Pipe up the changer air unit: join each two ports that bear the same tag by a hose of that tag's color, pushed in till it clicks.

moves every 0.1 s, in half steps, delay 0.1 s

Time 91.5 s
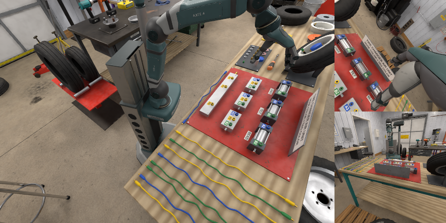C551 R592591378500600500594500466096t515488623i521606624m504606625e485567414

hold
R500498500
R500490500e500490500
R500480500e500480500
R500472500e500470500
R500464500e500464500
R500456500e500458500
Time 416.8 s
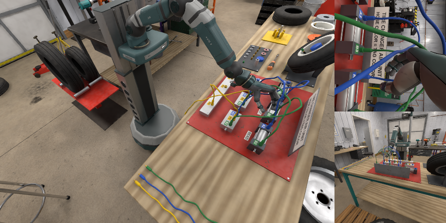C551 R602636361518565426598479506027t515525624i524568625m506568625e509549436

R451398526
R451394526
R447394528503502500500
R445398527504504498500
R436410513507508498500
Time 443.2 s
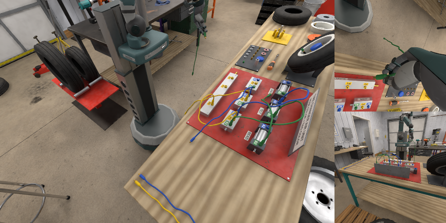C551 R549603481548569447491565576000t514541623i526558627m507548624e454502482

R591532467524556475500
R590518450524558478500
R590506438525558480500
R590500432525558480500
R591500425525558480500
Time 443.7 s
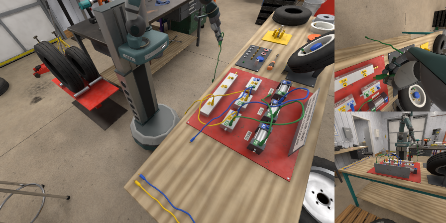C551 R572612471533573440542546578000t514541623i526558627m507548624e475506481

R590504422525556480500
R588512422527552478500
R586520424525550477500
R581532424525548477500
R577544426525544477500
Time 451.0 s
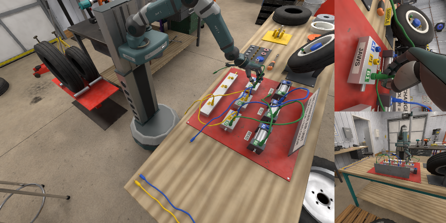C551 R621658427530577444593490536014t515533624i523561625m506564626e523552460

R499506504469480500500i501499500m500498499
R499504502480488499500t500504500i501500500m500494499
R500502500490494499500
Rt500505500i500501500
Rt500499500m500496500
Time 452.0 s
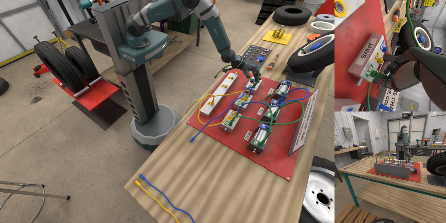C551 R621658428540562432586500551008t515534625i524561625m506553625e524553461

hold
Rt501509497m500496498
Rt501510497i499496499
Rt501511496m499495498
hold
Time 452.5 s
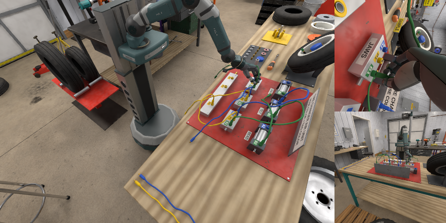C551 R621658428540562432586500551004t515537624i524559625m507554625e524553461

hold
R500502500t502515495i499493498m500494497
R500504500t503518493i498492497m500493496
R500512500t503520493i498491497m500492496
R500522500t503522491i498490496m499491495
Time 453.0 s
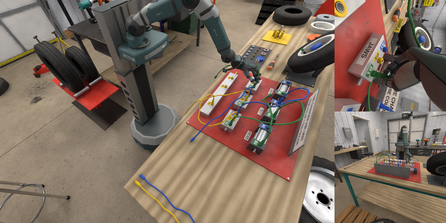C551 R621659428541562432586500551003t514538624i524559625m506553624e524554461

R499526502t504525489i498489496m499490495
R499532502t505526489i498489496
R499534502m499490495
R499534502
R499534502
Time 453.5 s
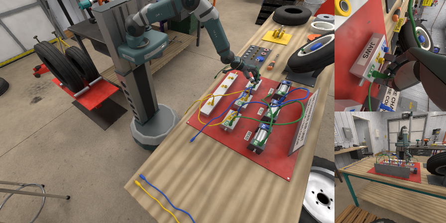C551 R621660428542560432586499551002t512538624i523558624m506552624e525555460

hold
hold
hold
hold
hold
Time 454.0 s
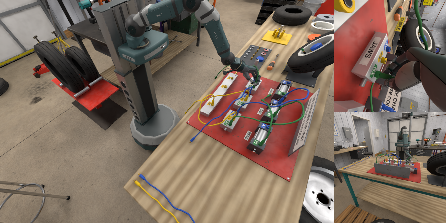C551 R622661427541561432586499551000t509539623i523557624m506549623e525557460

hold
hold
R493510505t509524490m500493496
R492502506t509523491
R494498508t508522492i499491497m500494497
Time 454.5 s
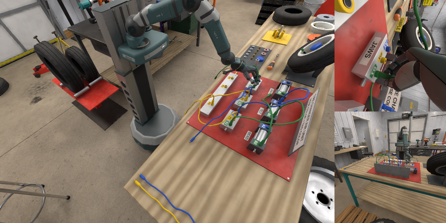C551 R622661427541561432586499551000t510539623i523557625m506550623e525556460

R493494508t507521492
R493494508
Rt506520492
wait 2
Rt503510496i499495498m499497498
Rt500501500i500499500m500499500
Rt500498500i500502500m500502500
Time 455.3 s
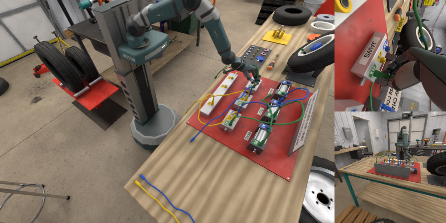C551 R622661427540562432586500551001t511538624i523558625m507550624e525555460

Rt500497500i500505500m501504500
Rt502492500i500510500m501514500
Rt504492499i500508500m500514499
Rt506493499i500502500m499514499
R500498497t503497500m499505500
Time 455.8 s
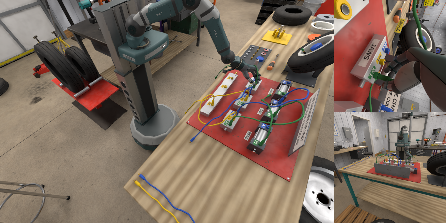C551 R621660428541562433586500552019t512530624i524567625m508562624e525555461

Rt501500501m499499501
hold
R496494505t500499501i500503501m500500501
R488486516500498500500t500499500i500503500
R478470526500496500500
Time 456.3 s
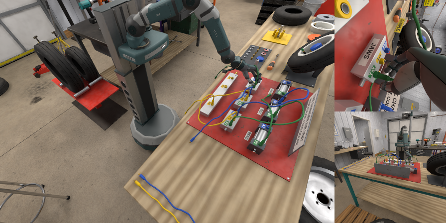C551 R621660428540562433586500551023t515527625i523566625m506566625e524554461

R466454531m500501500
R451436526500498500500m500501500
R435422518
R426416510
R424414506500502500500
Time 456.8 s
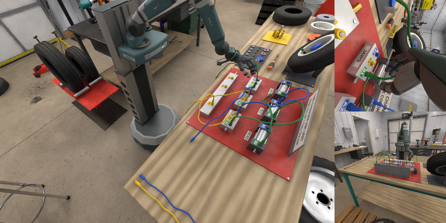C551 R610647435542561433585500553026t515526624i523568625m507568625e516538464

R427428514502502501500
R434454531505500504500
R446488554506494505500
R462518578506490505500
R472538592506488505500
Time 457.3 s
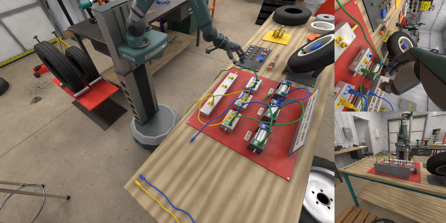C551 R593632442542564435584500554027t515526624i523568625m507568625e501521469

R475546597508486507500
R475546600508486507500
R474544601507484504500
R475544603507484504500
R475546603508484507500
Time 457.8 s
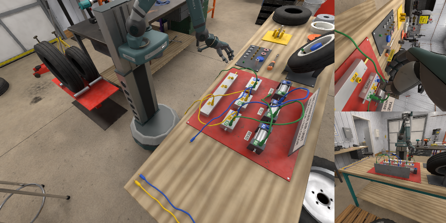C551 R586643468547569445576500565027t515526624i523568625m507568625e505523478

R475546603508482507500
R472546603508482507500
R475550600506484505500
R477562591505484507500
R481572578505486507500
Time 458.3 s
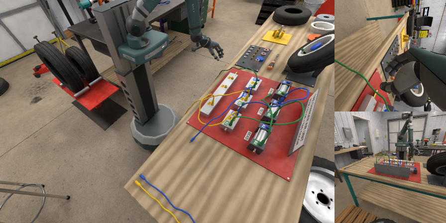C551 R579655494550575456566500575027t515526624i523568625m507568625e511529490

R486580562505490504500
R489584543503492503500
R494588526
R495590515
R498592506
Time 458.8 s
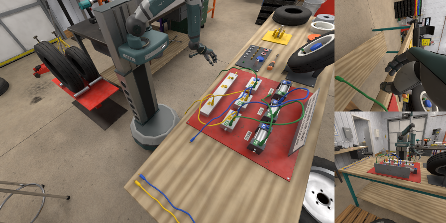C551 R576677508551578462559500580027t515526624i523568625m507568625e521546499

R499588504
R499580502
R499564502
R499546502500500500500
R499528502
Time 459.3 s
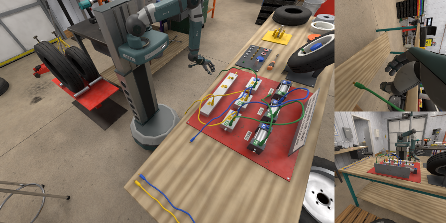C551 R576699508551578463559500581027t515526624i523568625m507568625e529567501

hold
hold
hold
R500514494500500497500
R500528487500502494500
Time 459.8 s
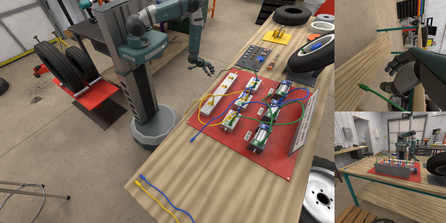C551 R576702509551578463559500581027t515526624i523568625m507568625e530571502

R500544479499502492500
R501552474498504490500
R505550473498504490500
R511542472499504492500
R516528475500506494500
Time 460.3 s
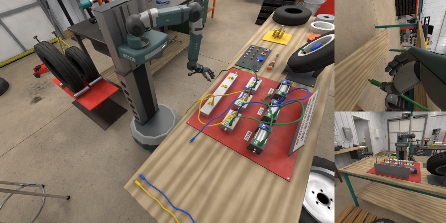C551 R576713503555574461561496579027t515526624i523568625m507568625e532584499

R520514480
R519504487500504500500
R512504489
R505502494
hold
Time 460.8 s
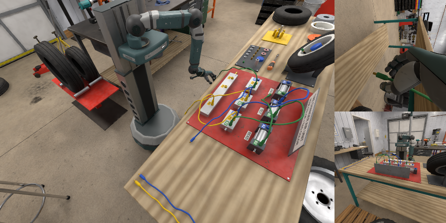C551 R581717498555572459564495577027t515526624i523568625m507568625e533590495

hold
Rt500505500i500496500m500495500
hold
Rt500505500m500495500
Rt500504500i500496500m500494500
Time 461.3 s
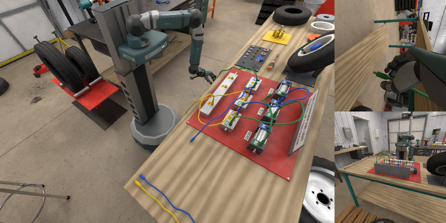C551 R581717498555572459564495577019t515530624i523565625m507564625e533590495

Rt500504500i500496500m500495500
Rt500504500i500496500m500494500
Rt500505500i500496500m500494500
Rt500505500i500496500m500494500
Rt501500500i500501500m500494500
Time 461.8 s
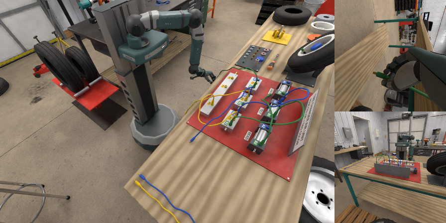C551 R581717498555572459564495577007t515535625i524560625m507556626e533590495

Rt501505499i500498500m500497499
Rt501512496i499494498m499495497
Rt501517495i499492498m499493496
Rt501513496i499493498m499495497
hold
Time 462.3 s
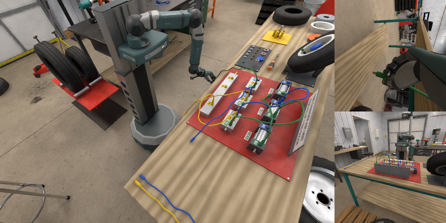C551 R581717498555572459564495577002t515538624i524560626m506552625e533590495

hold
Rt502512496
Ri498492498m500496498
hold
Rt502513495m500495498
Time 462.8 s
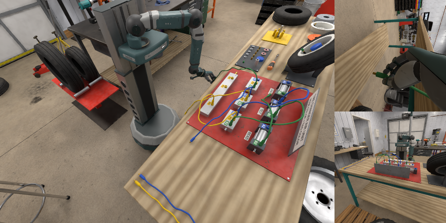C551 R581717498555572459564495577002t514538624i524559626m506551624e533590495

Ri499492497
Rt502514495
Ri499491497
hold
Rt503514495
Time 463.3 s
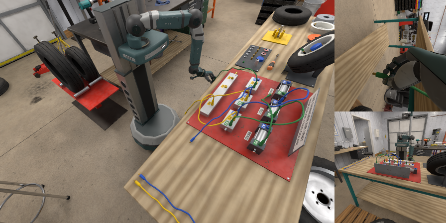C551 R581717498555572459564495577001t514539624i525559626m506551624e533590495

hold
Rt503515495m499495497
hold
hold
Rt503515495i497491497
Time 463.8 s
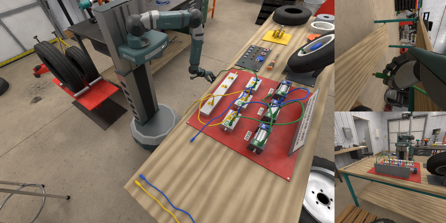C551 R581717498555572459564495577000t513540624i525559626m506550624e533590495

hold
hold
hold
R500476500
R500448500t505519493i498488496m500493497
